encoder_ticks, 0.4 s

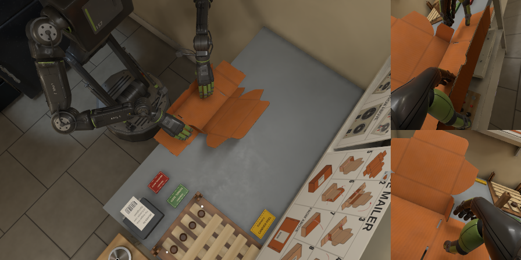R joints 38 37 -58 101 19 -51 71, 546 -101 858, 19 35 -92, 98 -5 18, 62, tips 15 8 124, 22 85 126, 4 86 125, -12 86 122, -27 88 109. L joints 51 44 -74 101 52 -50 16, 473 124 819, -3 3 -100, -73 68 4, 94, tips 16 5 124, 21 -103 125, 4 -105 125, -13 -103 122, -28 -102 103. Torso joints 449. Base. Camera 802 -403 1982, -17 27 -95, 80 60 3
2485,2471,1392,3199,2259,1465,2851,62,15,8,124,22,85,126,4,86,125,-12,86,122,-27,88,109,2632,2552,1204,3200,2641,1482,2227,94,16,5,124,21,-103,125,4,-105,125,-13,-103,122,-28,-102,103,449,0,0,2048

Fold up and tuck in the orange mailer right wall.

2327,2645,1450,3372,2191,1523,2952,62,15,9,124,21,86,126,4,86,125,-12,86,122,-27,88,109,2636,2538,1193,3176,2659,1465,2215,96,16,5,125,21,-103,125,4,-109,126,-13,-104,122,-28,-102,103,449,0,0,2048
